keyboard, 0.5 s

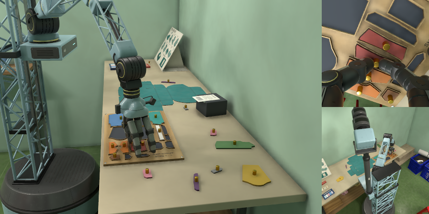R -106 551 1089, -1 100 -1, 54 0 -84, 7, tips 0 -14 175, 30 94 176, 0 15 177, -30 96 176. Base. Camera 582, 0 36 93, 100 0 0

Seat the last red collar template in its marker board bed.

> f1 z4 thumb 0 -10 3 middle 0 17 7
